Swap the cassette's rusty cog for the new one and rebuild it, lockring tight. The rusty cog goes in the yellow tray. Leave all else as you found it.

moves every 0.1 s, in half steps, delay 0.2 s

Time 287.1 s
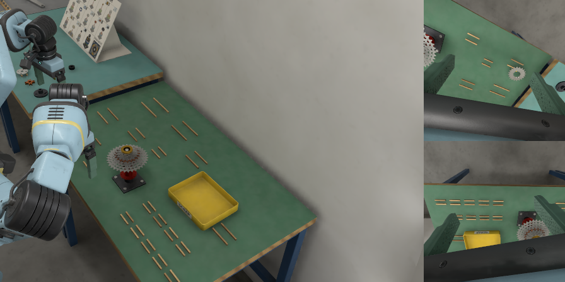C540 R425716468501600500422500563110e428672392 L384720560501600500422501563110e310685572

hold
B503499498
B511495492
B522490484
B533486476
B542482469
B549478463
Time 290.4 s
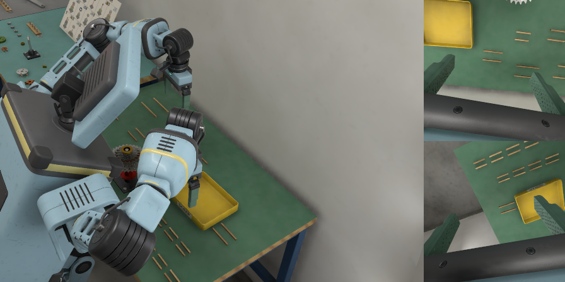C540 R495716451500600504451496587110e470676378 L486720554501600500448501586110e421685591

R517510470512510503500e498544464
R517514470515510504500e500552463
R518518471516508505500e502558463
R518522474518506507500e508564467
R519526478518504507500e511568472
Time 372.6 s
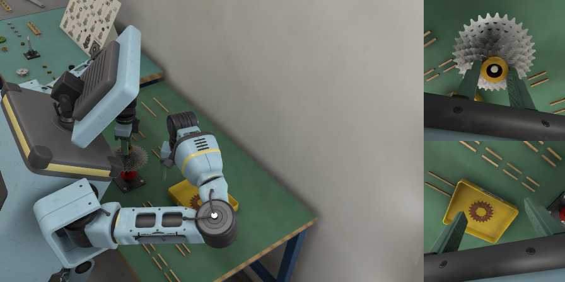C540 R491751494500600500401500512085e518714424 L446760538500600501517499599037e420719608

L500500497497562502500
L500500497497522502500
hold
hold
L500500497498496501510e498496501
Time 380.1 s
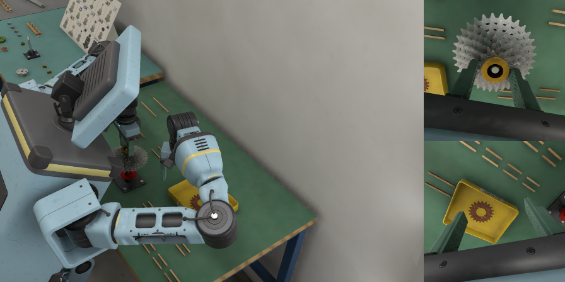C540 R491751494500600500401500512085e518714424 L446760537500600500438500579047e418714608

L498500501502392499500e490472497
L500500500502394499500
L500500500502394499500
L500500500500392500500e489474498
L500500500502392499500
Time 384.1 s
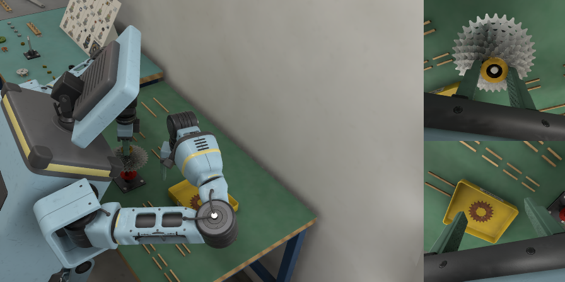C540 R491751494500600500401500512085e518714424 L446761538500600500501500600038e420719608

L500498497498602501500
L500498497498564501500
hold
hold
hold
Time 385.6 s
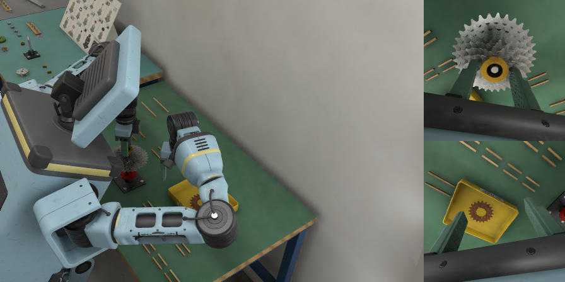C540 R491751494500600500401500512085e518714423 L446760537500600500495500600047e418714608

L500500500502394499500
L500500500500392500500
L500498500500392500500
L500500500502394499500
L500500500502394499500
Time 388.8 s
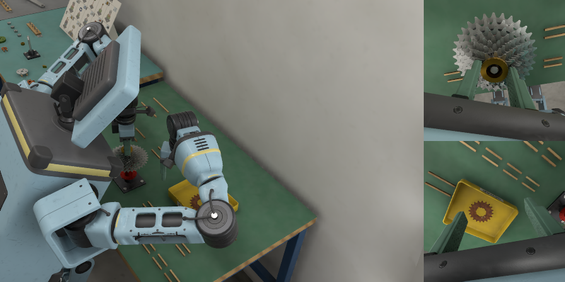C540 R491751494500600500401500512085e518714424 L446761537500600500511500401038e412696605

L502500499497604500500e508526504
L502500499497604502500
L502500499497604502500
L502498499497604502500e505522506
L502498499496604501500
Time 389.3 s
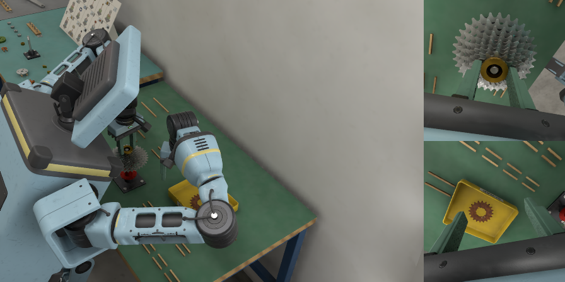C540 R491751494500600500401500512085e518714424 L446761537500600501424501435038e415703607

L502498499497602502500
L502498499497602502500e507524502
L502498499497594502500
L502498499498582501500
L502498499498572501500e506514498
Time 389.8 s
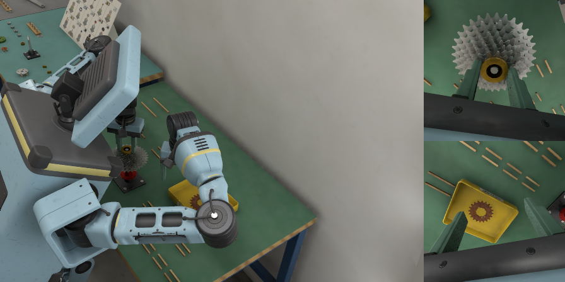C540 R491751494500600500401500512085e518714424 L446761537500600500403500526037e417709608

L502498499500564503500
L502498499500556503500
L502498499500552500500
L502498499500552500500e504508499
L502498499500552500500
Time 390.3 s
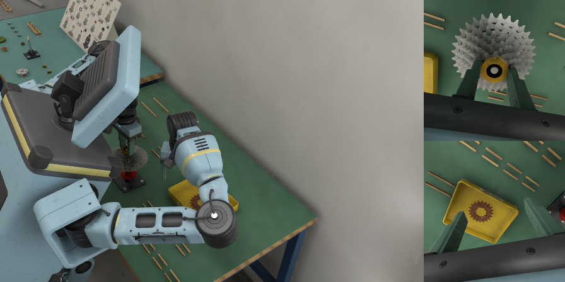C540 R491751494500600500401500512085e518714424 L446761538500600500436500577037e418714608

L500498497498552501500
L500498497497552500500e501510502
L500498497499540498500
L500500500500486500500
L500500500501474502500
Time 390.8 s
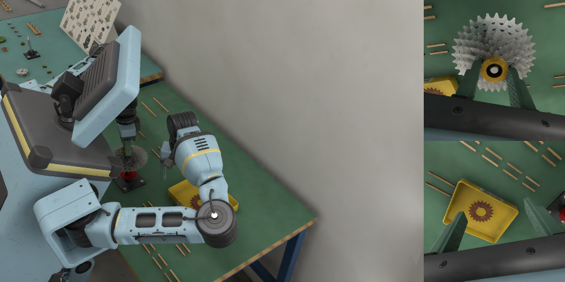C540 R491751495500600500401500512085e518714424 L446761538500600500474500597038e419717608

hold
hold
hold
L499500498500498500533
hold
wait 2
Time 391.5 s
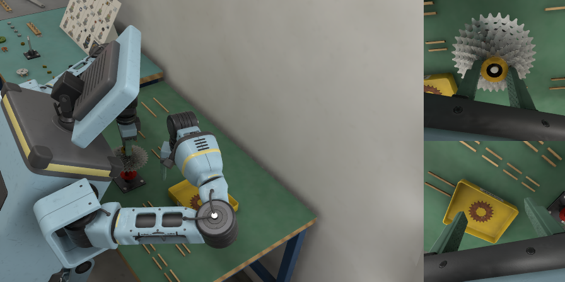C540 R491751494500600500401500512085e518714424 L446761538500600500466500594039e419716608

hold
hold
L500494500
L500476500
L500456503
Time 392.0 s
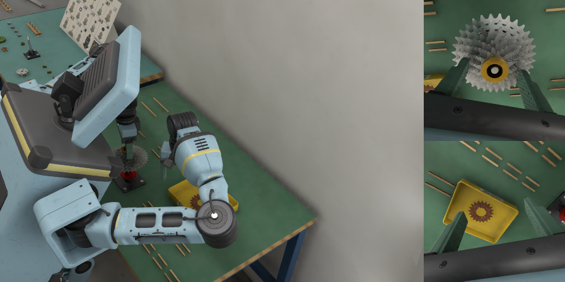C540 R491751494500600500401500512085e518714424 L446761537499600500466500594070e419716608

L497440512
L493432528e467456510
L486440545e443450520
L485452556e436470528
L485462556e440486527
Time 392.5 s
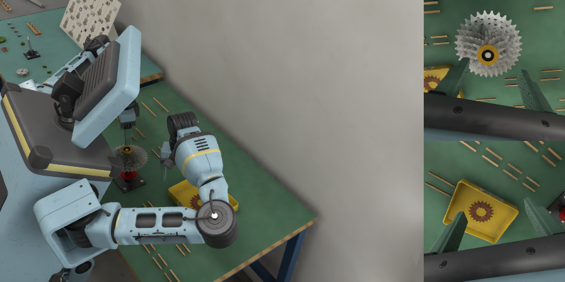C540 R491751494500600500401500512085e518714424 L445746542500600500466500594070e415709609

L487468552e444482519
L490474543e452482513
L491480532e464488509
L494486522
L496492515
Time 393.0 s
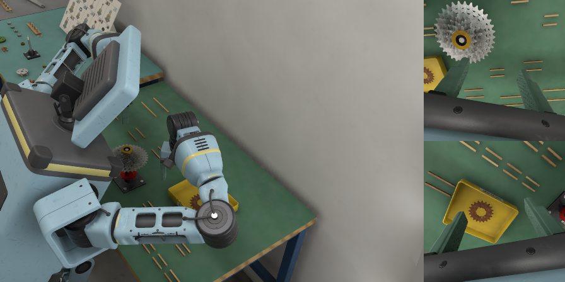C540 R491751494500600500401500512085e518714424 L441737556500600500466500594070e399703615

hold
hold
hold
hold
hold
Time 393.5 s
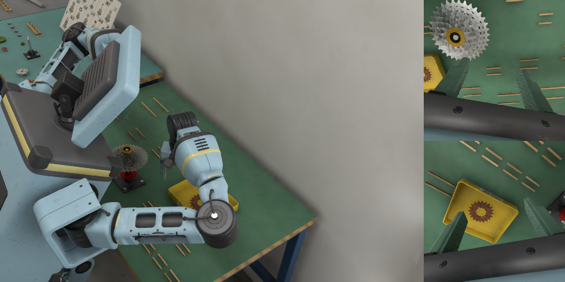C540 R491751494500600500401500512085e518714424 L440736558499600501466499594070e396702616

hold
hold
hold
hold
hold
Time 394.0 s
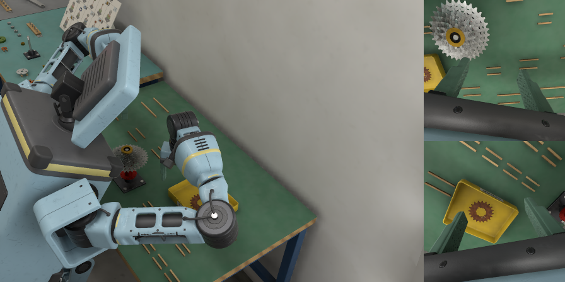C540 R491751494500600500401500512085e518714424 L440736558499600501466499594070e396702616

done
